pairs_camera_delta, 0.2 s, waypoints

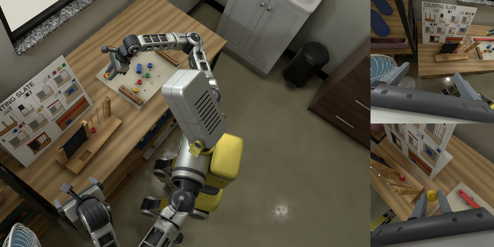R -341 -219 1415, -59 50 63, -35 -87 36, 27. L -351 217 1007, -54 -14 83, 76 -51 41, 110. Base. Camera 2232, 18 -44 -88

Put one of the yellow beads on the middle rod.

R: position x=-14 y=+35 z=-39 rotation rx=+1.7 ry=-4.6 rz=-8.2 grip=-5 | L: position x=+0 y=+0 z=+0 | base forward=+0 left=+0 turn_left=+0.0
